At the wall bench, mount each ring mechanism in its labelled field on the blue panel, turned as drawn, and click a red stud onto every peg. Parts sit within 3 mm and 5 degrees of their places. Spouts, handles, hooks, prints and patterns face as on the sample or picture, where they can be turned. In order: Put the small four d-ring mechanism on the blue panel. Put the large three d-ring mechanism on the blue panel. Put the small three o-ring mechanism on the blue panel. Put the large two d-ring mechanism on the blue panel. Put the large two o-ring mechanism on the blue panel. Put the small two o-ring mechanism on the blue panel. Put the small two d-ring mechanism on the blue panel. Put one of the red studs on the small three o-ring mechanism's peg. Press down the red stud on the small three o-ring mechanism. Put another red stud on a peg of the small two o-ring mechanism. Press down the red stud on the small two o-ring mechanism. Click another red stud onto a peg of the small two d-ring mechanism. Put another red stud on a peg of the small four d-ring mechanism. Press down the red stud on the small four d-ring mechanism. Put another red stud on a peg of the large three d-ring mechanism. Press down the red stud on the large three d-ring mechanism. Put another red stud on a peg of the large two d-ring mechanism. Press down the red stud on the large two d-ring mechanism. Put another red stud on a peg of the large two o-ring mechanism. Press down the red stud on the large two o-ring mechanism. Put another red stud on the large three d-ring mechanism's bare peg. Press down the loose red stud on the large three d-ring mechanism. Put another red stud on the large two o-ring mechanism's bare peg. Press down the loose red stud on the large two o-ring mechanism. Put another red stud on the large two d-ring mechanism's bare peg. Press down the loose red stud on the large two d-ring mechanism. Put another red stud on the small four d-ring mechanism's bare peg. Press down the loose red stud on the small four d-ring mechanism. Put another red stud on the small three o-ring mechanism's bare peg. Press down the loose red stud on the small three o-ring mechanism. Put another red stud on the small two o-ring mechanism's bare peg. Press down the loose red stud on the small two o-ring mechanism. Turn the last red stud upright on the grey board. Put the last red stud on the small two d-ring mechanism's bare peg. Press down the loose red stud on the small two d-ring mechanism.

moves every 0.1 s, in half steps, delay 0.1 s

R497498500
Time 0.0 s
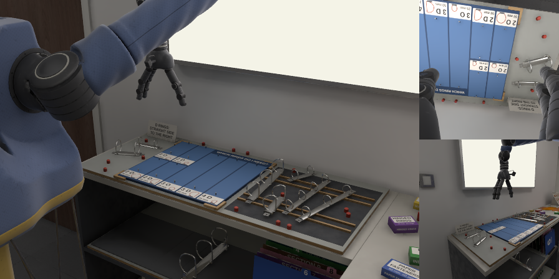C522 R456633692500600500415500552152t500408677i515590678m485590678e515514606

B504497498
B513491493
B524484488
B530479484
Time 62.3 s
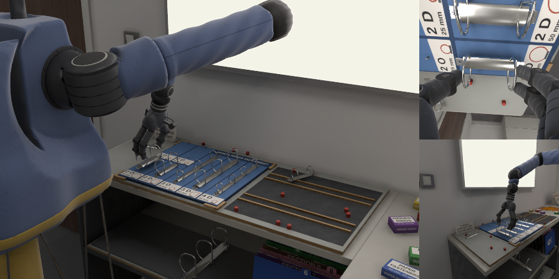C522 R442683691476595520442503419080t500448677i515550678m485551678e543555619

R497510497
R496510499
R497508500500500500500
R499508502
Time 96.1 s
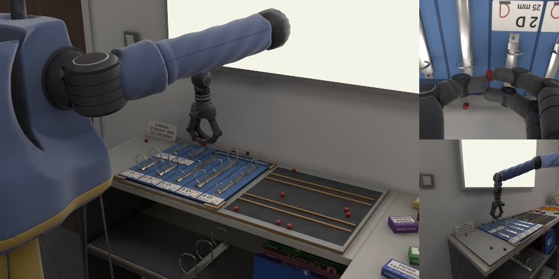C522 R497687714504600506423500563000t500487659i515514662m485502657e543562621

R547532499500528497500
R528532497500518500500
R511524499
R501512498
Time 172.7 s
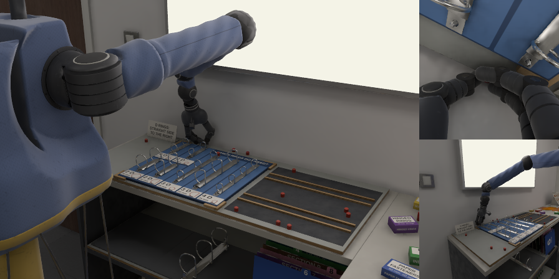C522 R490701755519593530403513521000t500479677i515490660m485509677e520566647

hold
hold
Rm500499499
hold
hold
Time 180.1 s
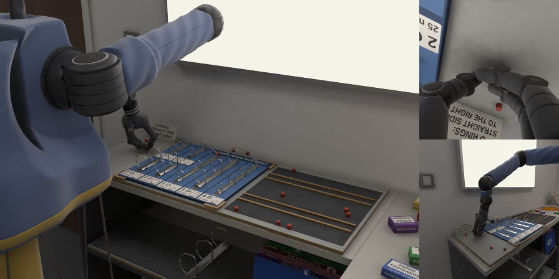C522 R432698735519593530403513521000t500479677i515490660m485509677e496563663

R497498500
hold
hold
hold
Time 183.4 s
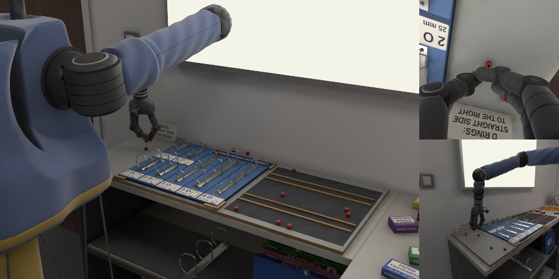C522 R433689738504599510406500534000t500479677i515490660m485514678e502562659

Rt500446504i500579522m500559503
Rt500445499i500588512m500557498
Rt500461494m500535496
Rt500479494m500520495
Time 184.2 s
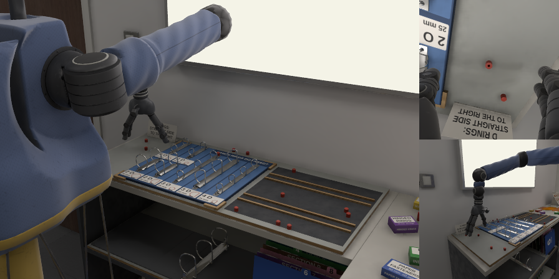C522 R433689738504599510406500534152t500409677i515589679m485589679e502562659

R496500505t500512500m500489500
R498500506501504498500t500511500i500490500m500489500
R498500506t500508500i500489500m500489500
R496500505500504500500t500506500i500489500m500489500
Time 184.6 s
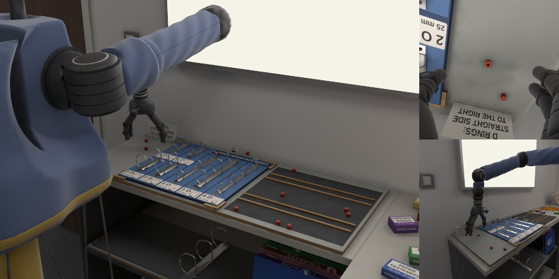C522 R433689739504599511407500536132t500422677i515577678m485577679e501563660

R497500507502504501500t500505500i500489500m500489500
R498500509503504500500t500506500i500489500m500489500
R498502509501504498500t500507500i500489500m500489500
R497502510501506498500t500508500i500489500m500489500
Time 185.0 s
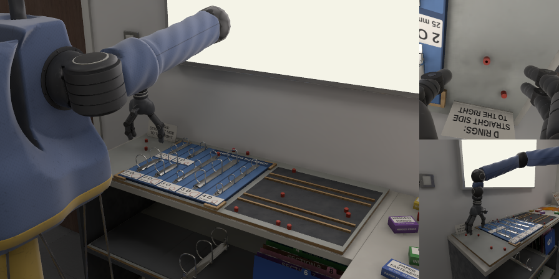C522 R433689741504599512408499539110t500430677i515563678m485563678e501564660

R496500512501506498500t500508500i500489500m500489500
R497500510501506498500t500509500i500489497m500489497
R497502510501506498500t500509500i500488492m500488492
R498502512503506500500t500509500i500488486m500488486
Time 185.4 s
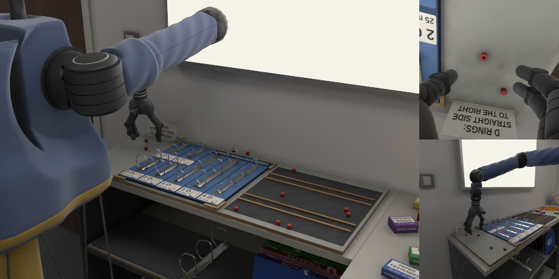C522 R433690743506599512410500543086t500440677i515549678m485549678e499565662

R497502513503506500500t500509499i500488485m500488485
R496502512501506498500t500511493i500489490m500490490
R496502512501506498500t500512488i500490496m500490496e485504509
R497502510501506498500t500513484m500494499e491504505
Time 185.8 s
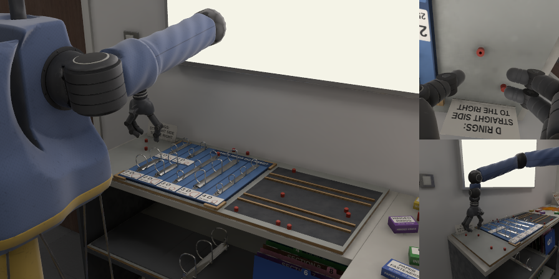C522 R432691746507599513412500547057t500452675i515532661m485532661e497566663

R498500512503506500500t500511488i500495499m500495499e489506507
R498502512503506500500t500508494i500495500m500495500
R498500512501506498500t500506498m500495500
R497502510501506498500t500505500i500497500
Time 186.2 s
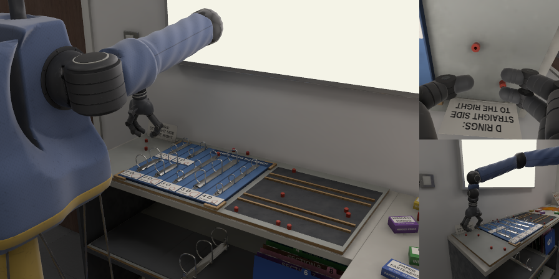C522 R432692749507599514414499551035t500468659i515525660m485525660e495566664

R496502512501506498500t500505500
R497502510501506498500t500503500
R497500510501506498500t500503499i500498499m500499499
R498500512503506500500t500501500i500499500m500499500
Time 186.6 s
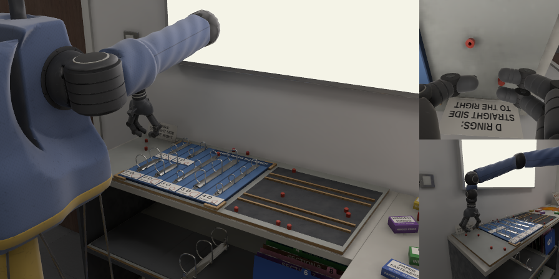C522 R432693751509599514417500555026t500474658i515522660m485522660e492567665

R498502512503506500500t500502499i500498499m500498499
R498502512501506498500t500502500i500501500m500500501
R497502510501506498500
R496502512501506498500t500501501
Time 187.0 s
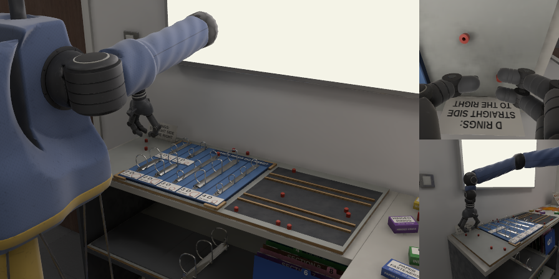C522 R432693754510598515419500559022t500476658i515521659m485521660e491569666

R496502512501506498500
R497502510501506498500
R500500510503506497500
R500500510503506497500
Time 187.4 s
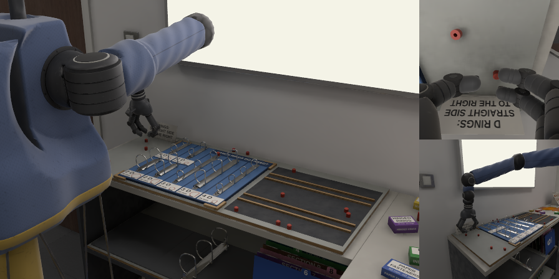C522 R432694757511598515422500563022t500477659i515522660m485521661e488570668

R497502507501504498500
R497502507500504500500
R498500509503504500500
R499500507503504500500
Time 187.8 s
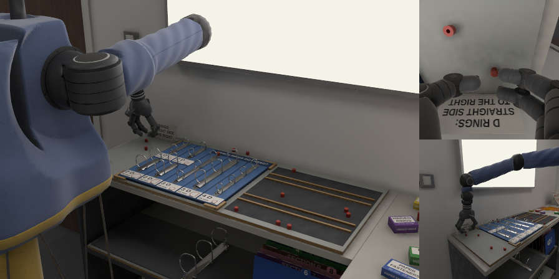C522 R432695759513598515424500566022t500477659i515522660m485521661e486571669

R498500506501504498500
R496500505
R496500505501502498500
R499500504
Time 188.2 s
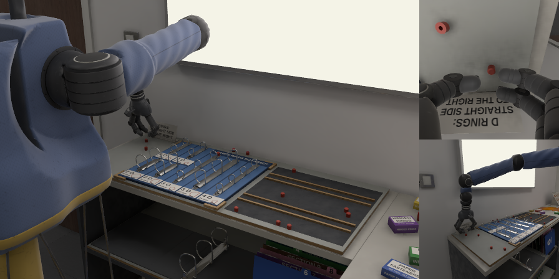C522 R432696761514598516426500567022t500477659i515522660m485521661e484572669

R499500504500502500500
hold
R499500502
hold
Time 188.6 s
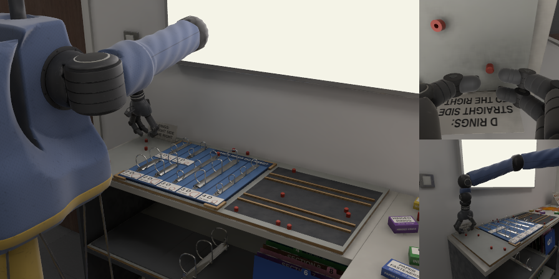C522 R432696762514598516427500569022t500477659i515522660m485521661e483573670

R497500500
hold
hold
hold
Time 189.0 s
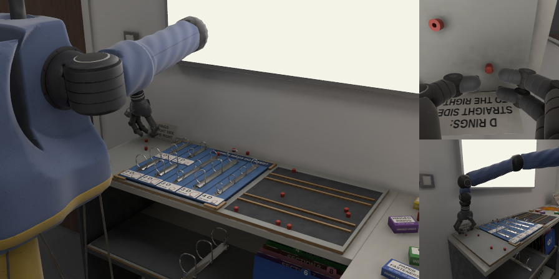C522 R432696762514598516427500568022t500477659i515522660m485521661e483573670

R498504499t500505500i500496501m500494500
R498512499
R498518499t500505500i500495500m500494499
R498516499t500503500i500494500m500494500
R498512499t500503500i500494500m500495500
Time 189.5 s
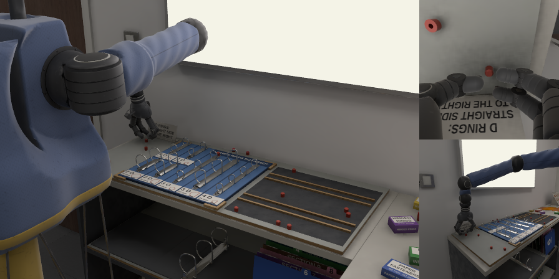C522 R432699762514598516427500568013t500482659i515518660m485516660e483575670

R498506499t500503500i500495500m500495500
Rt500504500i500494500m500494500
Rt500499499i500499499m500499499
Rt500503497i500497497m500499498
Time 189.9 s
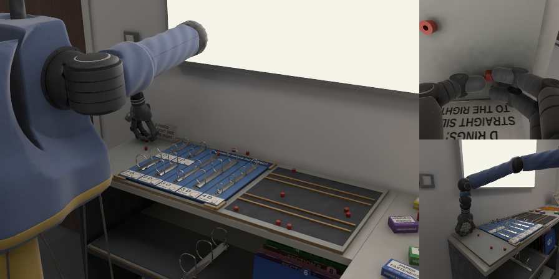C522 R432701762514598516427500568004t500484659i515513661m485509660e483576670

Rt500506496i500494496m500497497
R497498500t500509495i500492496m500495497
Rt500508496
Rt500508496i500490495m500496499
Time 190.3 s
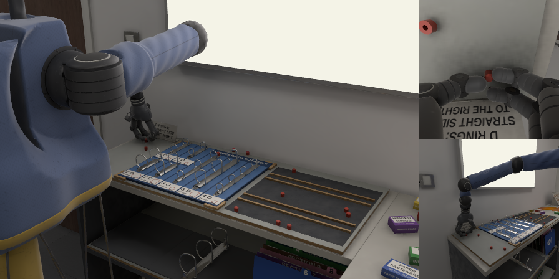C522 R432701762514598516427500568002t500485658i515513661m485506658e482576670

Rt500508496i500489495
R500496497t500509496
R508486496m500499500
R522474492500502500500i500487494m500498500e516482493
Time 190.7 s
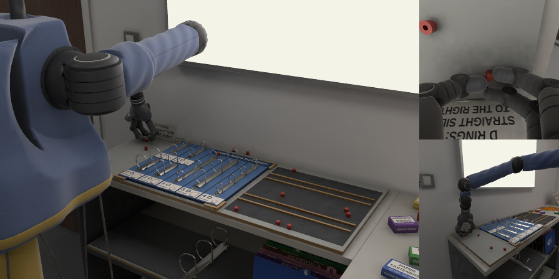C522 R432701762514598516427500568000t500486658i515514662m485503657e483576670

R543462485500504500500e534470484
R562454478500504500500
R577450472500506500500t500509495i500486492
R586452469500508500500
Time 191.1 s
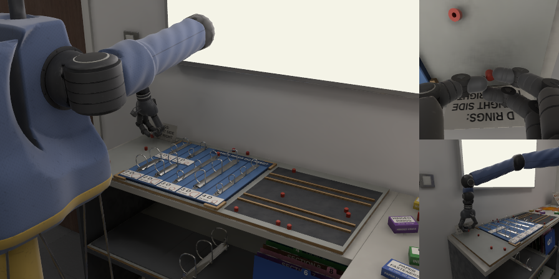C522 R441694759515598516429499570000t500486659i515514662m485501657e490570666

R588452471498508499500
R587452472497508500500e558468460
R585460471499506502500e555470460
R582474471500506500500
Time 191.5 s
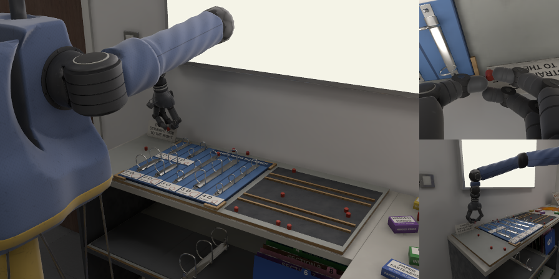C522 R460684753515598515433499574000t500487659i515514662m485501657e505563657

R568502476498506499500
R555526483498506499500
R534546489
R518554494500504500500
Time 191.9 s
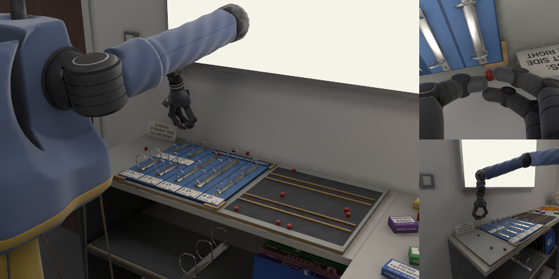C522 R476684748516598514436499577000t500487659i515514662m485501657e516562650

R505544497
R500530497
R498514499i500485491
hold
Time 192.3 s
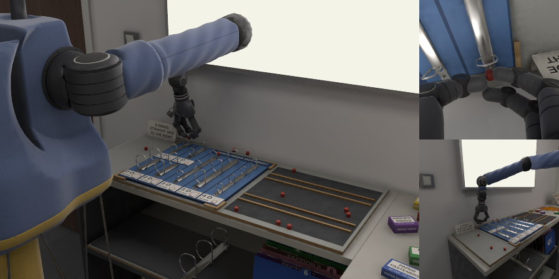C522 R479694747516598513437499578000t500487659i515514662m485501657e517569649

hold
hold
R497500500
R497504500
R497506500e492502507
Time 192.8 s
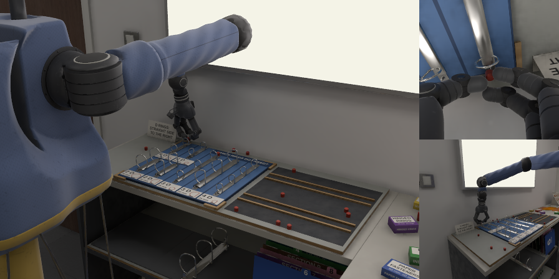C522 R479694747516598514437499578000t500486659i515514662m485501657e517569649

R497506500e492502507
R498506499e497510503
R498506499
R498508499
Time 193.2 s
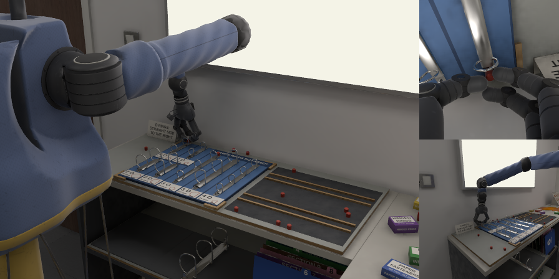C522 R479696747516598514437499578000t500486659i515514662m485501657e516569650

hold
Rt500508496i500484491
R498498499
hold
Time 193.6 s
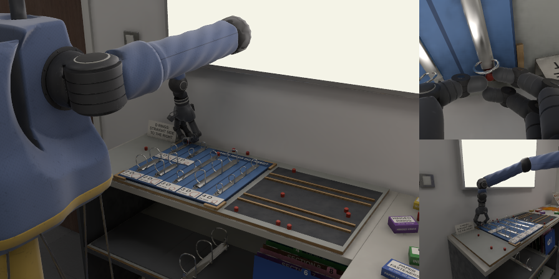C522 R479698747516598514437499578000t500486659i515514662m485501657e517570650

hold
hold
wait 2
Rt500505497i500491495
R498494499t500501499i500498499
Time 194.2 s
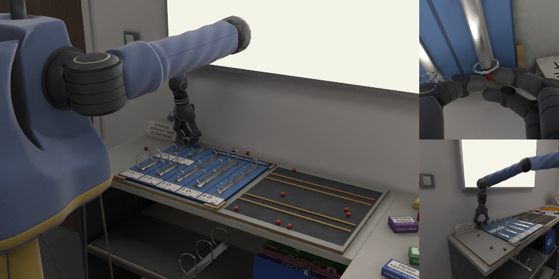C522 R479698747516598514437499578000t500486660i515514662m485501657e517570650

R498488499t500499500i500501500m500501500
R498482499t500497500i500503500m500503500
R505484497t500495500i500504500m500505500
R515488494t500494499i500506499m500513501
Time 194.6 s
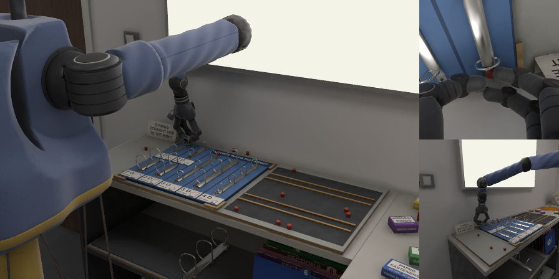C522 R479695747516598514437499578002t500484660i515515662m485503657e517569650

R522494492t500497499i500503498m500513502
R523498493i500501499m500510503
R513504497m500505502
R501508498i500499500m500503501
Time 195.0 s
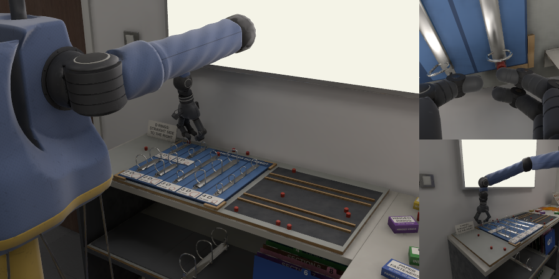C522 R484695746516598514437499578015t500480659i515519660m485516659e520569647

R497510500
R497512500
R497516500
R500518500
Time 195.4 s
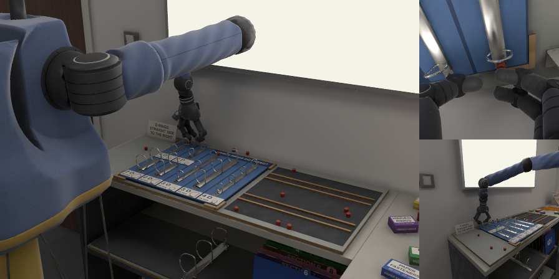C522 R484696746515598514437499578015t500480659i515517658m485518660e520570647

R501520498i500503504
R500524497i500504505
R500524497i500504507
R503526497i500505509
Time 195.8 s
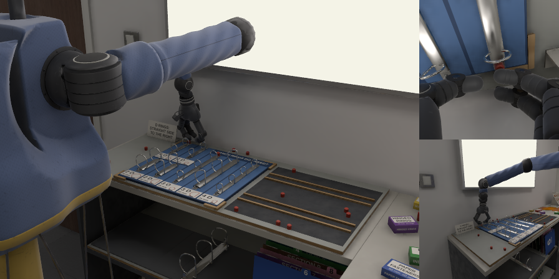C522 R484697747514598514437498578014t500480659i515515655m485518660e520571647

Ri500506510
Ri500508511
Ri500509512
Ri500510512
R502522494t500497500i500515513m500504500
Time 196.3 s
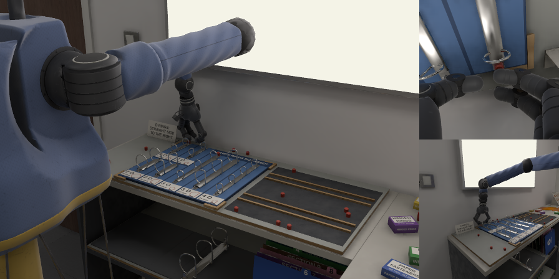C522 R484697747513598514437497578014t500480659i515515655m485518660e520572647

R502510494i500516513
R499494492i500518513e495490503
R492474491i500518512m500501500e491474505
R478458490501502496500i500517509
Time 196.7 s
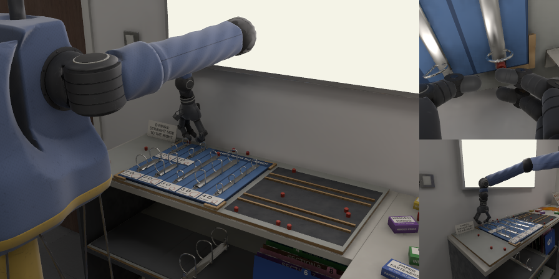C522 R484696746514598514437498578020t500477659i515518660m485522660e521570647

R448454479501504496500i500511504
R425460465501506496500i500494494
R410480458501506496500i500489492
R404498456500508497500i500490493e469502526
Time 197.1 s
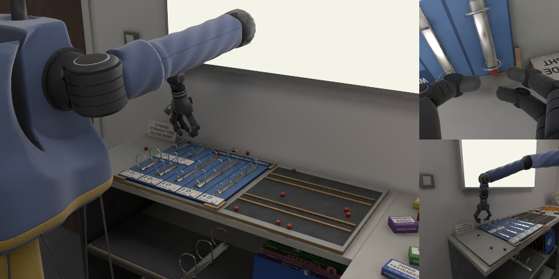C522 R475688741517598514439499579027t500477659i515532668m485522660e519564647

R400508455500508497500e455486533
R400510455501506498500e444472537
R401510454500506497500i500499499e444486537
R400510452498508499500e439484538
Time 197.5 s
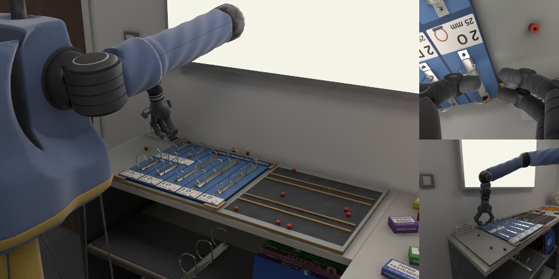C522 R454689732519597515444499583023t500477659i515523661m485522660e510560654

R401510454500508500500e430476539
R401508454501506498500e431488537
R400510452500506497500e434508537
R400510455498508499500e420496538
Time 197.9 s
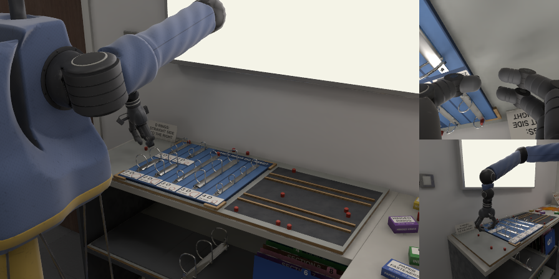C522 R432691721521597514448499585022t500477659i515522660m485522660e495556662

R401512457500508500500e411482537
R406510457501506498500e414492533
R420510462500504497500
R435508469498504499500
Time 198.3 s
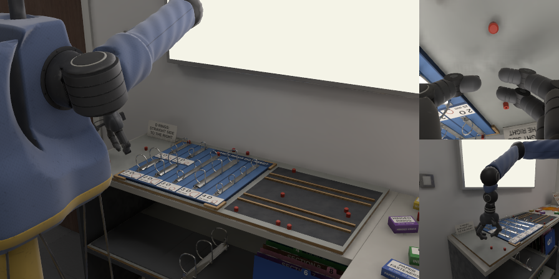C522 R412694712524596514453499588022t500477659i515522660m485522660e477554670

R454508478500504500500
R469506485
R483504492
hold
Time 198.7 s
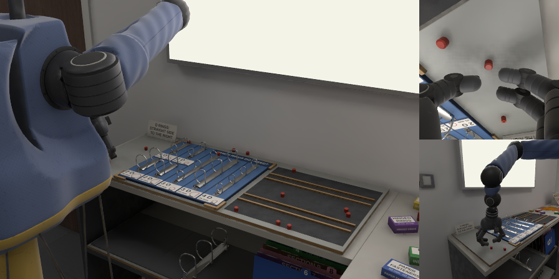C522 R401696707525596513455499589022t500477659i515522660m485522660e468557673

hold
hold
hold
hold
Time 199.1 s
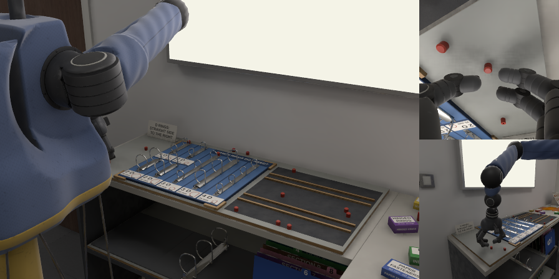C522 R400697706525596513455499589022t500477659i515522660m485522660e467557674

R500498497
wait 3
R500506500t500505500i500495500m500495500
R501514498
R500518497i500495500m500495500
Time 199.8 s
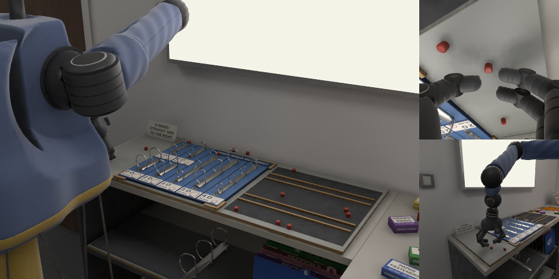C522 R400697706525596513455499589020t500478659i515521660m485521660e468558674

R498516499t500503500i500495500m500495500
R498510499t500503500i500495500m500495500
R498506499t500503500i500495500m500495500
Rt500504500i500495500m500495500
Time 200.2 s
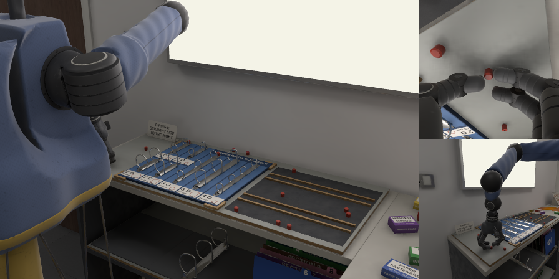C522 R401701706525596513455500589008t500483659i515514660m485514660e467561674

Rt500504500i500495500m500495500
Rt500499499i500500499m500495500
Rt500503497i500496497m500499499
Rt500506495i500494496m500498497
